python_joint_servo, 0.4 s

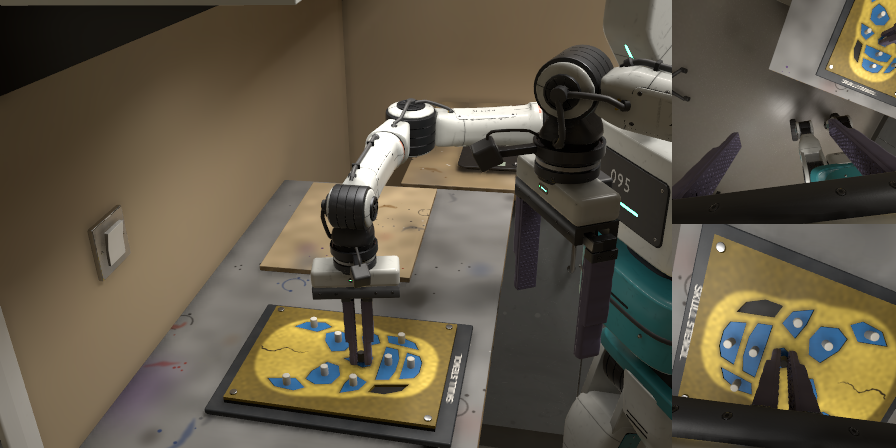R joints 92 20 -93 78 93 -88 -14, 519 -77 38, -1 1 -100, 95 -30 -1, 11. L joints 152 45 -122 103 133 -98 49, 374 234 289, 0 0 -100, 0 -100 0, 128. Torso joints 370. Base. Camera 754 873 779, -19 -87 -46, -97 24 -6
right.servo_j([1.606, 0.341, -1.616, 1.368, 1.622, -1.541, -0.240])
right.gripper.move(0.011)
left.servo_j([2.651, 0.781, -2.122, 1.796, 2.319, -1.705, 0.856])
left.gripper.move(0.128)
torso.move(0.370)
base.move(0.000, 0.000, 0.000)

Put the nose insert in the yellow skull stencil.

right.gripper.move(0.023)
